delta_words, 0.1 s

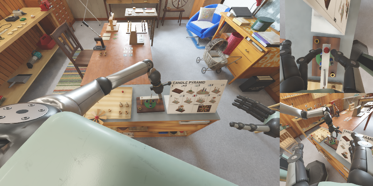R 400 390 168, -77 27 58, 63 14 77, 126, tips 0 -75 145, 23 74 147, 0 74 147, -23 74 147. L 162 678 439, 32 95 3, 6 1 -100, 23, tips 0 21 145, 23 -93 136, 0 -19 147, -23 -95 135. Base. Head 22 56. Camera 835, 0 83 56, 100 0 0

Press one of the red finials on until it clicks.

R right 0 tipaway 0 L left 1 up 9 away 1 open 1t500500500i500491493m500500500r500493495 B500500500 E500499
